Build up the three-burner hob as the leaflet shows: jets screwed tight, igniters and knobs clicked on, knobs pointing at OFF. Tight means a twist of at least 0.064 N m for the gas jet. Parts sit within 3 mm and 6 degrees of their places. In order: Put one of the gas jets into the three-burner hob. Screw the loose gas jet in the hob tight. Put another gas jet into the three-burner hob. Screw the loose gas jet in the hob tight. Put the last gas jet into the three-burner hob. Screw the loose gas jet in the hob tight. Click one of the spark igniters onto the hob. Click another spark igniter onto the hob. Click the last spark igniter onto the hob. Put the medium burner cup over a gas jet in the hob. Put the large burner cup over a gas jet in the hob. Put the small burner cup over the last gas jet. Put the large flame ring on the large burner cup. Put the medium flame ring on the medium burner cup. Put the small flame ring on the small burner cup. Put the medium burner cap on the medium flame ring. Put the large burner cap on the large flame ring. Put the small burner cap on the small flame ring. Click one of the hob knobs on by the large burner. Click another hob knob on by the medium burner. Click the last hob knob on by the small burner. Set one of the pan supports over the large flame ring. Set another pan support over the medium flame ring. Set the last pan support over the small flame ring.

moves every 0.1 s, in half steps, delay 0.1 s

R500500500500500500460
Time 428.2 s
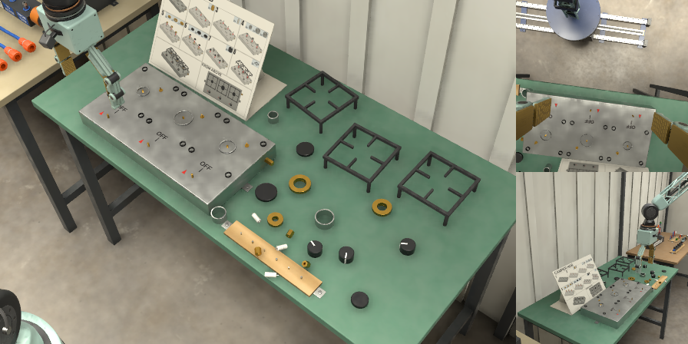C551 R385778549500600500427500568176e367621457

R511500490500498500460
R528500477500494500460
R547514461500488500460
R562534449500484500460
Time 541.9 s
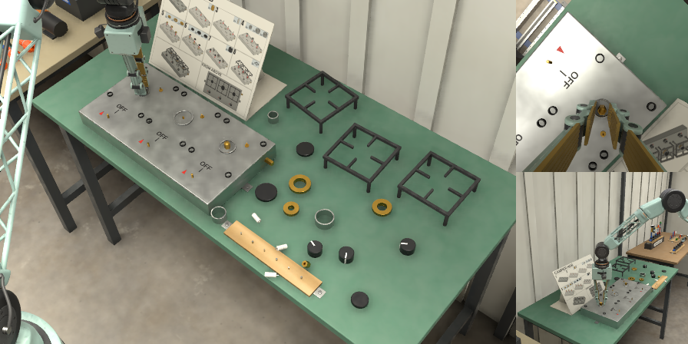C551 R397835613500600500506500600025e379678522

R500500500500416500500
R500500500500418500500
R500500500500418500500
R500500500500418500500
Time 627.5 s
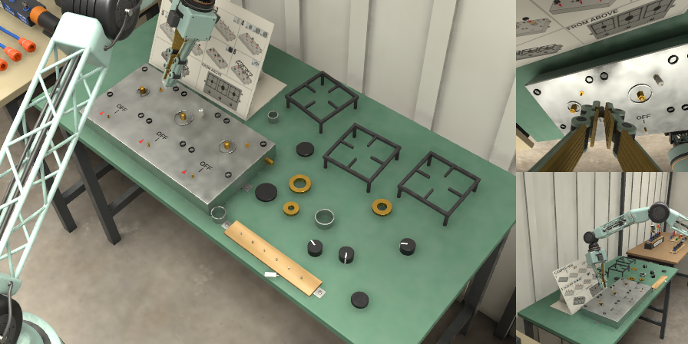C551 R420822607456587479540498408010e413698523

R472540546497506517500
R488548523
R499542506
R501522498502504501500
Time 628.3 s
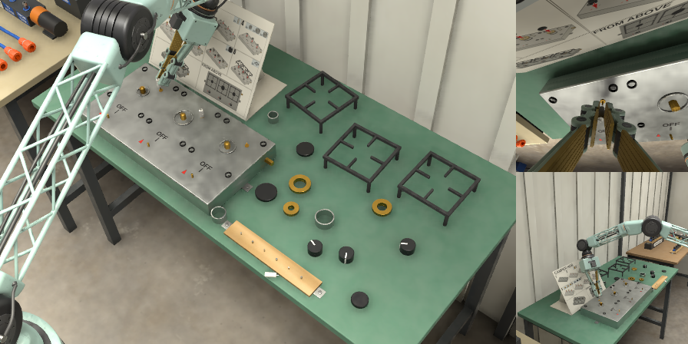C551 R415832615447582479537500407010e416720532

R503516499500500496500
R500518500
R500516500
R500512500
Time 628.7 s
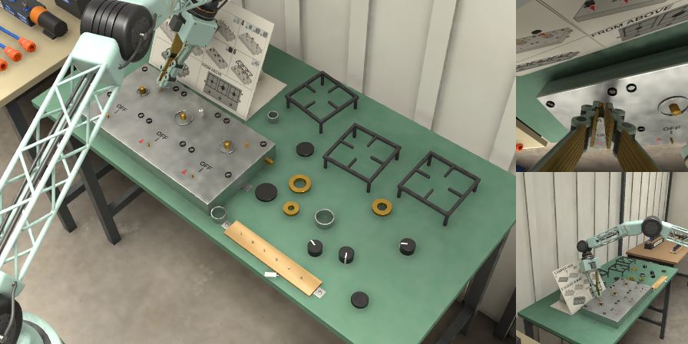C551 R415834615448583479537500407010e415720532

hold
hold
R498508499
R497512498
R496518500
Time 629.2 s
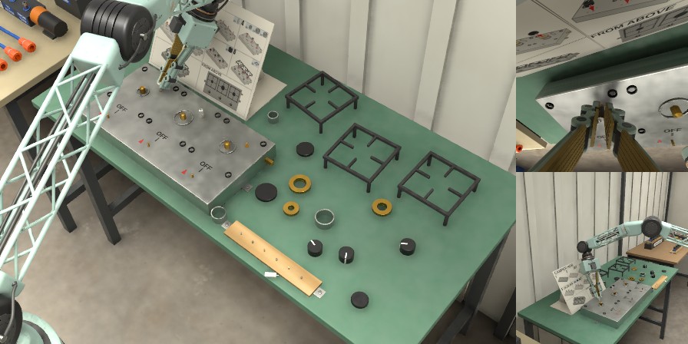C551 R415835615448583479537500407010e415721532

R494522499
R495522497
R495520497
R498510499
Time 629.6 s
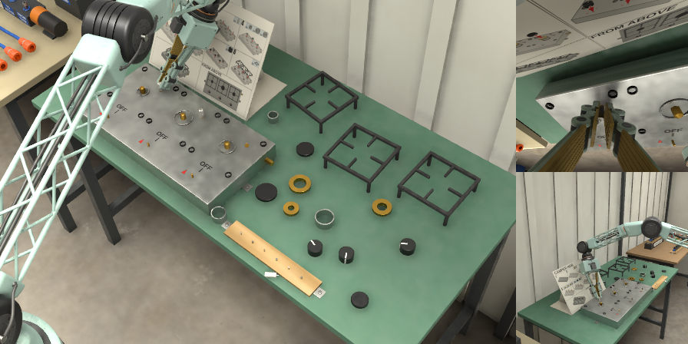C551 R415835615447583480537500407010e416722532

R501500498
R501496498
hold
hold
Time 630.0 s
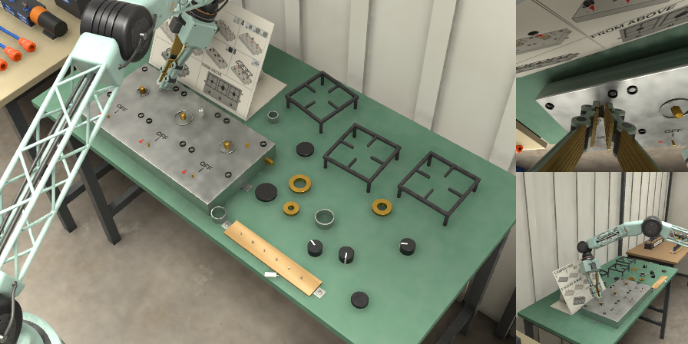C551 R415835615448583480537500407010e415721532

R500498500498498499514
hold
R502498501500500500500
hold
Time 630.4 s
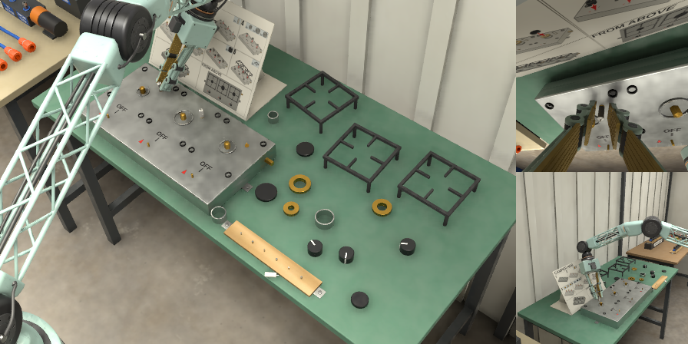C551 R415835615449583479537499407024e415721532

R501484498
R499458497
R508440479501502498493
R523446451500504496500
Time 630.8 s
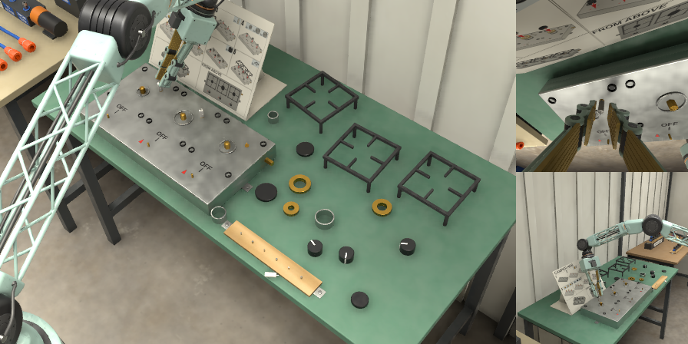C551 R415829615449583480537500407024e415718531

R535464423499506494500
R542488408498506492500
R544504401498506492500
R543508400498508492500
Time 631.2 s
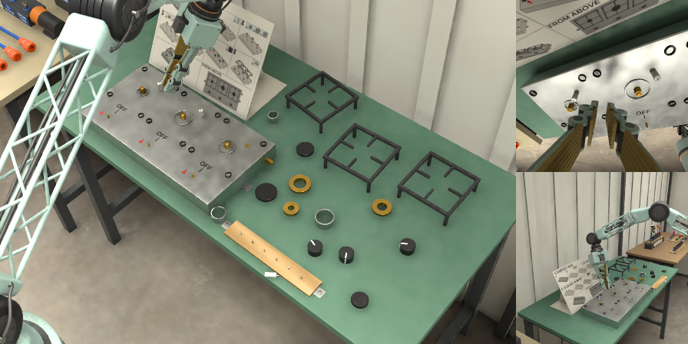C551 R422824598451585482532499405017e417698521

R544510401499508490500
R544508401497506489500
R544508401497506489500
R544510401496506491500
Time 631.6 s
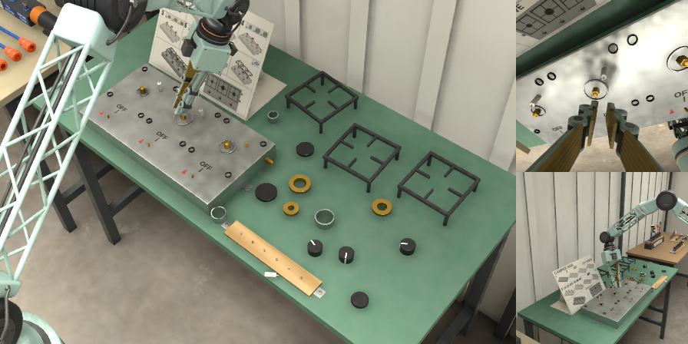C551 R432826577455588486525498403017e422681509

R543508400496506491500
R544508401497508489500
R544508401497508489500
R544510401497506489500
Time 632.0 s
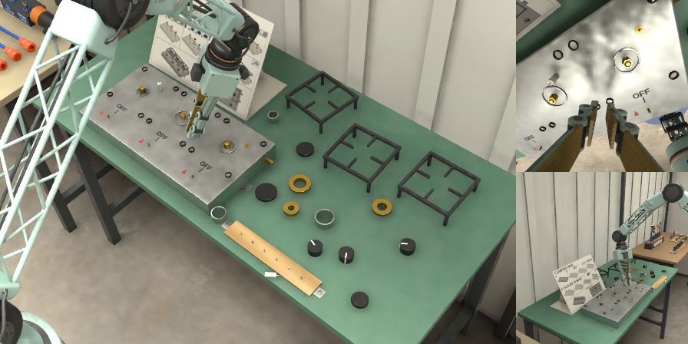C551 R441828555460591490518497402017e426670496

R543512402496506491500
R544508401496508491500
R544508401496508491500
R544508401498508492500
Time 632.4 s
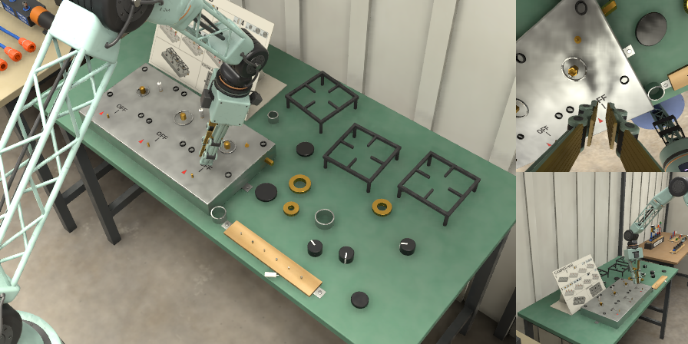C551 R450830534464593492512496401017e431661484

R543510402499508490500
R544510401497508489500
R544510401496508491500
R544512401498508492500
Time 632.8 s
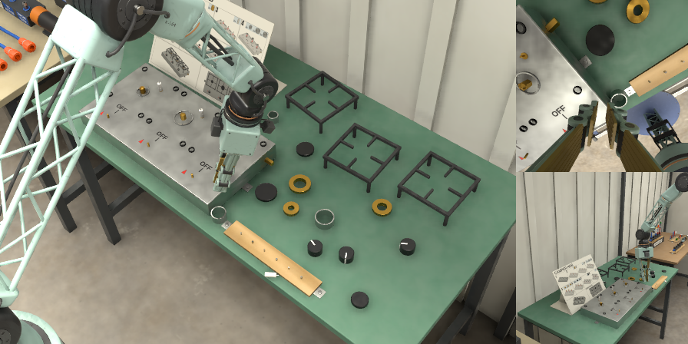C551 R459832513470595496505497400017e436655471

R544510401498508492500
R543508402499508490500
R544510401498508492500
R544510401498508492500
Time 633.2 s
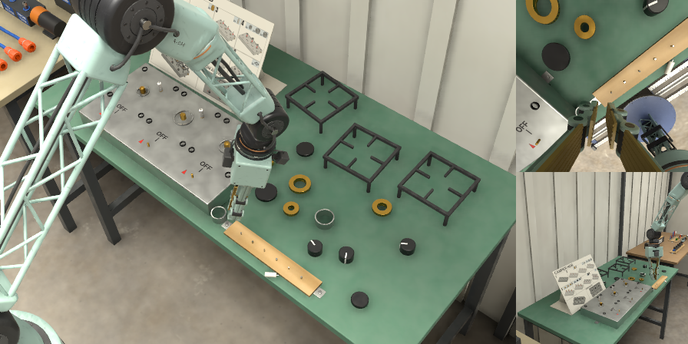C551 R469834491474597499498499400017e442651458

R544510401498508492500
R544510401498508492500
R543516407498508492500
R537528417498508492500
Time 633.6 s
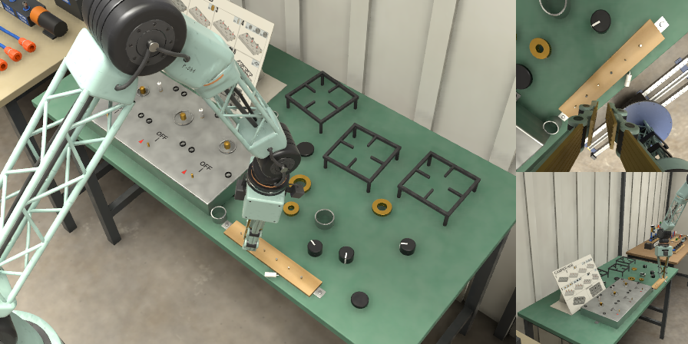C551 R478836470479598502491501400017e448648444

R528540440497506493500
R515548467
R507540488
hold
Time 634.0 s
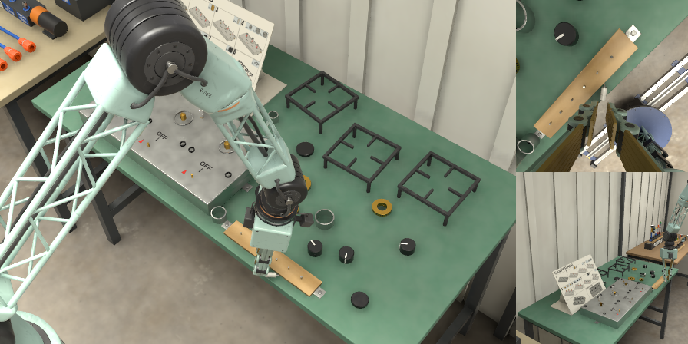C551 R483844459482598503487501401017e456652437

hold
hold
hold
R501512503
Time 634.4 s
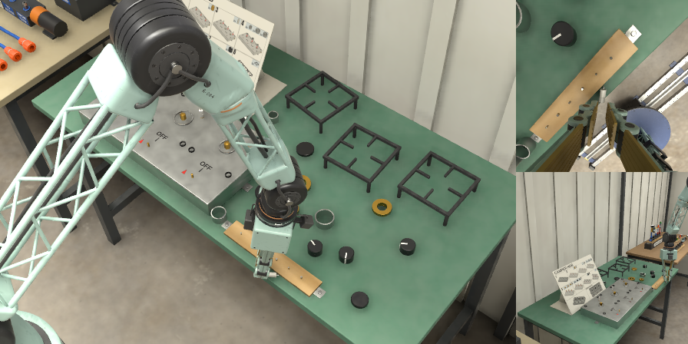C551 R483845459482598502487500401017e457653438

R500524504
R500526504
R499518502
R500510500
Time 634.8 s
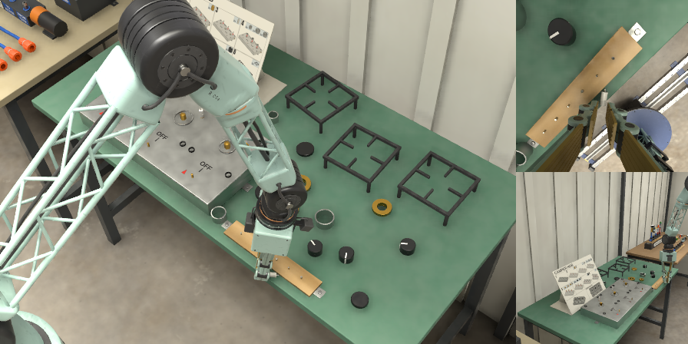C551 R483850460482598502487500401017e460656440

hold
hold
R500500500501500498483
hold
